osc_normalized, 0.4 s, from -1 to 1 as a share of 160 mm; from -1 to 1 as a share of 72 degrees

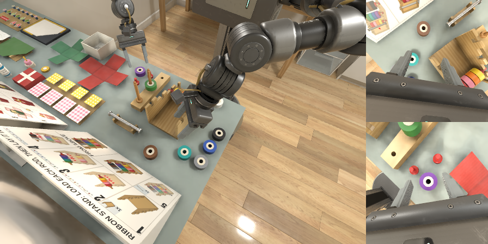R 470 -226 886, 23 39 -89, 86 -50 0, 66. L 660 141 960, 32 -32 -89, -71 -70 0, 66. Camera 903 304 1437, -45 -29 -84, -58 81 3

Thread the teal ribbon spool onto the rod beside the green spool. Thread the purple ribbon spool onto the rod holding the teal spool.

[0.000, 0.000, 0.000, 0.000, 0.000, 0.000, -0.20, 0.094, 0.177, -0.347, -0.002, 0.002, 0.005, -0.20]
